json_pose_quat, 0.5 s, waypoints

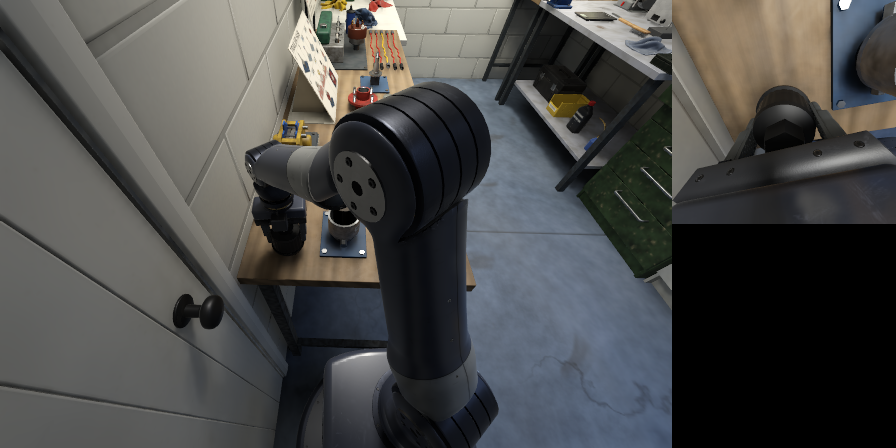R 410 273 54, 0 0 -100, 6 -100 0, 71. Base. Camera 17 154 597, 62 0 -78, 0 -100 0
{"arm": {"position": [0.410, 0.273, 0.054], "rotation": [0.002, 1.000, 0.031, -0.002], "gripper": 0.071}, "base": [0.000, 0.000, 0.000]}

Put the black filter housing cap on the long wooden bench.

{"arm": {"position": [0.410, 0.273, 0.036], "rotation": [0.002, 1.000, 0.031, -0.001], "gripper": 0.062}}
